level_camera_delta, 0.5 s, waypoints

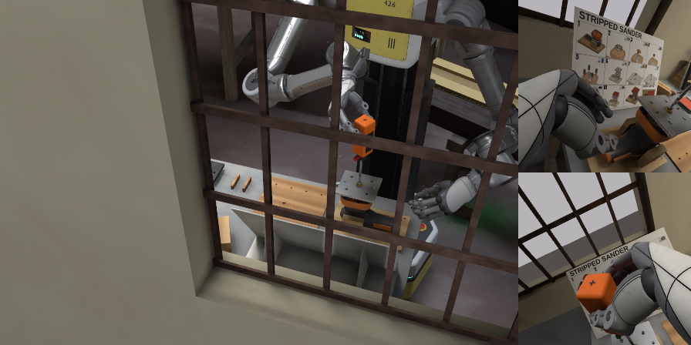R 231 1008 1263, 56 54 -63, -75 1 -66, 36, tips 14 24 134, 25 75 135, 7 76 135, -11 76 131. L 386 1211 1205, -71 57 42, 51 0 86, 27, tips 15 -29 134, 24 -72 136, 6 -72 135, -11 -73 131. Base. Camera 1358, -3 67 74, 100 4 0

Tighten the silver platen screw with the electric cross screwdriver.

R500506500500500500485t503542484i497476492m499486496r500493498 L500500500500500500501t500500500i500499500m500500500 B500500500
